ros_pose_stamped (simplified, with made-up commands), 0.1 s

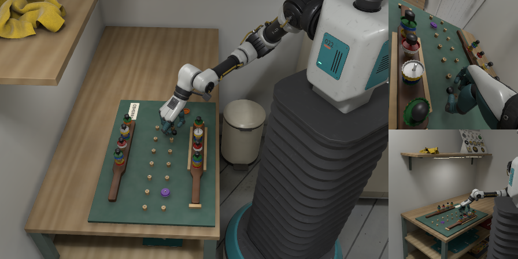R 367 -371 27, 0 1 -100, 97 23 0, 19, tips 17 24 107, 17 71 108, 6 44 74, -10 40 66, -22 39 60. Base. Camera 837 522 1048, -37 -60 -71, -85 53 0
pose: {position: {x: 0.3673, y: -0.3709, z: 0.0273}, orientation: {x: -0.621, y: -0.784, z: -0.003, w: 0.001}}
gripper: {position: 0.0186}
thumb: {thumb_x: 0.0166, thumb_y: 0.0236, thumb_z: 0.1068}
index: {index_x: 0.0168, index_y: 0.0706, index_z: 0.1076}
middle: {middle_x: 0.0064, middle_y: 0.0437, middle_z: 0.0740}
ring: {ring_x: -0.0095, ring_y: 0.0398, ring_z: 0.0658}
little: {little_x: -0.0217, little_y: 0.0393, little_z: 0.0596}
base: {forward: 0.0000, left: 0.0000, turn_left: 0.000}

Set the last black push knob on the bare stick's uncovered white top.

pose: {position: {x: 0.3680, y: -0.3702, z: 0.0150}, orientation: {x: -0.621, y: -0.784, z: -0.003, w: 0.001}}
gripper: {position: 0.0156}
thumb: {thumb_x: 0.0166, thumb_y: 0.0252, thumb_z: 0.1068}
index: {index_x: 0.0166, index_y: 0.0682, index_z: 0.1076}
middle: {middle_x: 0.0057, middle_y: 0.0439, middle_z: 0.0739}
ring: {ring_x: -0.0096, ring_y: 0.0397, ring_z: 0.0658}
little: {little_x: -0.0216, little_y: 0.0393, little_z: 0.0597}
